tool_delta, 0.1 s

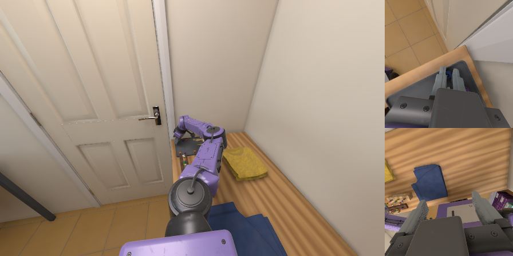R 299 139 -11, 0 100 0, 10 0 -99, 94. L -118 612 754, -33 93 16, 43 0 90, 14. Base. Head 84 33. Camera 635, 0 55 84, 100 0 0

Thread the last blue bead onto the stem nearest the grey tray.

R500500500 L504500486500500500495 B500500500
